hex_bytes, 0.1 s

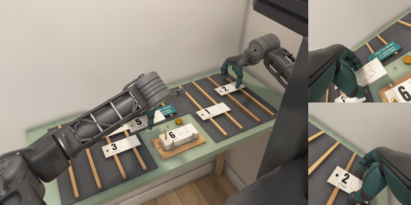R 273 597 844, -1 100 2, -41 -2 91, 61, tips 15 9 124, 24 85 126, 6 85 125, -10 41 66. L -60 559 598, -1 100 2, 42 3 -91, 48, tips 15 -15 124, 24 -78 125, 6 -78 126, -10 -41 63. Base. Camera 1469, -4 63 77, 100 6 0

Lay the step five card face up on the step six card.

8008008008008008005BC8008008008008008008008008008008008008EE8AE80480080080089C800800800800800800800800800800800800800800800
